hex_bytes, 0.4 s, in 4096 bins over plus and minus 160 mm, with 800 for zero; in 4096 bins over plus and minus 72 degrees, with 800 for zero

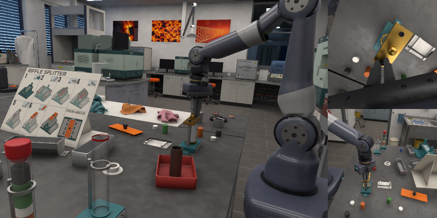R 136 210 880, 0 100 1, -91 0 -42, 9. Base. Camera 341, 1 22 98, 100 -5 0

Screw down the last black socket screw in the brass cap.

8008037FB8037FFDA9FFF800800800
